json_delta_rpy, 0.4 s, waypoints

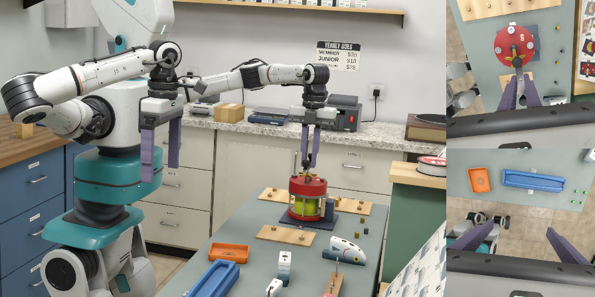R 320 -340 271, 0 0 -100, 0 -100 0, 128. L 558 175 200, 0 0 -100, 100 3 0, 17. Base. Camera 877 -1585 654, -31 92 -23, 94 33 5

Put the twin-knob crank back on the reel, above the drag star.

{"right": {"position": {"x": 0.2, "y": 0.0, "z": 0.0}, "rotation": {"roll": -0.1, "pitch": 0.0, "yaw": 0.0}}, "left": {"position": {"x": -8.3, "y": 41.7, "z": -7.1}, "rotation": {"roll": 0.2, "pitch": 0.2, "yaw": 0.0}, "grip": 0.07}}
